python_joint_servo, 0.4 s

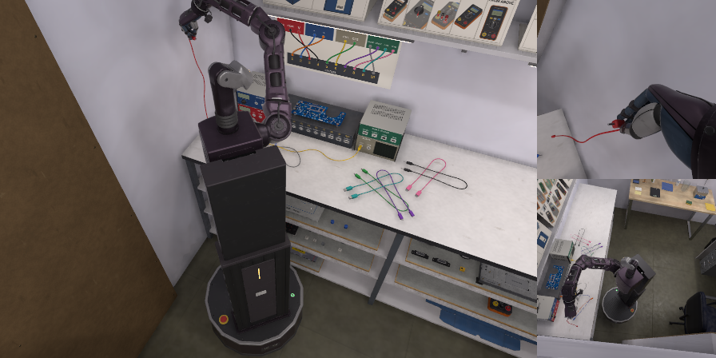R joints 132 19 -102 63 -50 70 150, 546 2 1413, 24 -7 -97, 32 95 1, 1, tips 5 31 104, 18 44 106, 0 45 108, -11 39 103, -24 40 91. Torso joints 779. Base. Camera -822 146 2125, 62 -19 -76, -33 -94 -3
arm.servo_j([2.296, 0.330, -1.779, 1.099, -0.881, 1.227, 2.611])
arm.gripper.move(0.001)
arm.move_thumb(0.005, 0.031, 0.104)
arm.move_index(0.018, 0.044, 0.106)
arm.move_middle(0.000, 0.045, 0.108)
arm.move_ring(-0.011, 0.039, 0.103)
arm.move_little(-0.024, 0.040, 0.091)
torso.move(0.779)
base.move(0.000, 0.000, 0.000)

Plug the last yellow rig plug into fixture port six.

arm.servo_j([2.295, 0.330, -1.781, 1.114, -0.884, 1.215, 2.622])
arm.gripper.move(0.000)
arm.move_thumb(0.016, 0.058, 0.092)
arm.move_index(0.016, 0.026, 0.098)
arm.move_middle(0.004, 0.031, 0.101)
arm.move_ring(-0.011, 0.039, 0.102)
